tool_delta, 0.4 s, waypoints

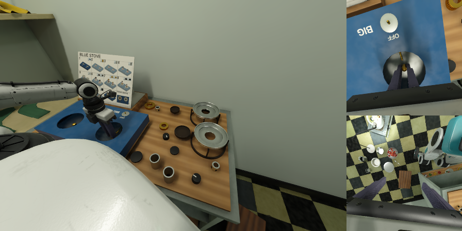R 388 307 -215, 0 100 0, -76 0 64, 128. L -312 459 376, 0 100 0, 91 0 -42, 17. Base. Head 40 41. Camera 518, 0 66 75, 100 0 0

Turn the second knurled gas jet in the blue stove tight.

R500500500 L500500500501500506515 B500500500
